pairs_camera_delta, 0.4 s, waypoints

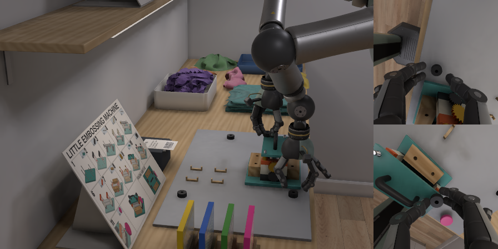R 265 21 1732, 1 93 36, -58 -29 77, 24, tips 0 -20 145, 23 16 146, 0 22 147, -23 98 133. L 317 171 1560, 0 93 36, -100 1 -2, 40, tips 0 30 145, 23 -28 147, 0 -28 147, -23 -103 129. Base. Camera 765, -1 -94 -35

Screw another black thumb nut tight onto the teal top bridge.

R: position x=-1 y=+0 z=+0 rotation rx=+0.7 ry=+51.3 rz=+19.7 grip=-16 thumb thumb_x=+0 thumb_y=+9 thumb_z=-4 index index_x=+0 index_y=-7 index_z=-2 middle middle_x=+0 middle_y=-12 middle_z=-3 ring ring_x=+0 ring_y=-10 ring_z=+7 | L: position x=+0 y=+0 z=+0 grip=+1 thumb thumb_x=+0 thumb_y=+0 thumb_z=+0 index index_x=+0 index_y=+0 index_z=+0 middle middle_x=+0 middle_y=+0 middle_z=-1 ring ring_x=+0 ring_y=+1 ring_z=+0 | base forward=+0 left=+0 turn_left=+0.0
